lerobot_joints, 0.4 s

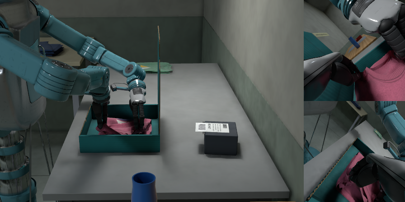R joints 78 39 -99 114 71 -49 -7, 366 -72 67, -1 -14 -99, 10 98 -14, 0, tips 15 44 122, 22 54 124, 5 56 125. L joints 58 16 -72 72 94 -37 -50, 500 -75 68, 6 -36 -93, -17 92 -36, 0, tips 19 -43 122, 23 -57 125, 5 -53 124. Torso joints 331. Base. Camera 533 -1470 681, 1 94 -35, 100 -2 -1
{"right_j1.pos": 77.8, "right_j2.pos": 38.9, "right_j3.pos": -99.3, "right_j4.pos": 114.4, "right_j5.pos": 70.9, "right_j6.pos": -48.8, "right_j7.pos": -6.5, "right_grip.pos": 0, "right_thumb_x.pos": 14.8, "right_thumb_y.pos": 44.5, "right_thumb_z.pos": 121.7, "right_index_x.pos": 21.7, "right_index_y.pos": 53.9, "right_index_z.pos": 124.4, "right_middle_x.pos": 5.2, "right_middle_y.pos": 56.2, "right_middle_z.pos": 124.6, "left_j1.pos": 58.3, "left_j2.pos": 15.9, "left_j3.pos": -71.5, "left_j4.pos": 72.5, "left_j5.pos": 94.4, "left_j6.pos": -37.2, "left_j7.pos": -49.7, "left_grip.pos": 0, "left_thumb_x.pos": 18.9, "left_thumb_y.pos": -43.5, "left_thumb_z.pos": 122.2, "left_index_x.pos": 23.1, "left_index_y.pos": -57.0, "left_index_z.pos": 125.1, "left_middle_x.pos": 5.0, "left_middle_y.pos": -52.8, "left_middle_z.pos": 123.8, "t1.pos": 331.0, "forward.pos": 0.0, "left.pos": 0.0, "turn_left.pos": 0.0}

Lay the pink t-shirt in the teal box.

{"right_j1.pos": 78.0, "right_j2.pos": 40.2, "right_j3.pos": -99.9, "right_j4.pos": 114.9, "right_j5.pos": 71.2, "right_j6.pos": -49.7, "right_j7.pos": -7.2, "right_grip.pos": 0, "right_thumb_x.pos": 19.8, "right_thumb_y.pos": 72.9, "right_thumb_z.pos": 105.6, "right_index_x.pos": 19.2, "right_index_y.pos": 32.7, "right_index_z.pos": 113.3, "right_middle_x.pos": 5.2, "right_middle_y.pos": 44.4, "right_middle_z.pos": 118.9, "left_j1.pos": 56.0, "left_j2.pos": 13.8, "left_j3.pos": -69.5, "left_j4.pos": 70.3, "left_j5.pos": 96.4, "left_j6.pos": -35.7, "left_j7.pos": -54.6, "left_grip.pos": 0, "left_thumb_x.pos": 20.0, "left_thumb_y.pos": -73.3, "left_thumb_z.pos": 105.2, "left_index_x.pos": 19.0, "left_index_y.pos": -33.5, "left_index_z.pos": 113.4, "left_middle_x.pos": 4.7, "left_middle_y.pos": -44.4, "left_middle_z.pos": 118.9, "t1.pos": 331.0, "forward.pos": 0.0, "left.pos": 0.2, "turn_left.pos": 0.0}
